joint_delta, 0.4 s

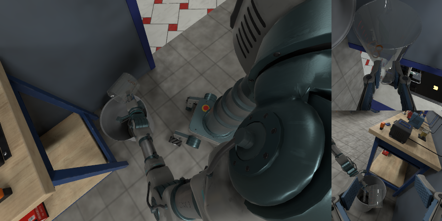R joints 42 41 -23 122 93 -63 132, 466 -76 622, 24 91 -35, 91 -9 40, 96. L joints 16 32 -51 81 -1 4 -52, 502 97 185, 71 -61 -35, 34 -14 93, 20. Torso joints 301. Base. Camera 142 265 842, 21 -23 -95, -91 -41 -10

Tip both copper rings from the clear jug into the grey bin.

L479456549364547719548480 B500500500
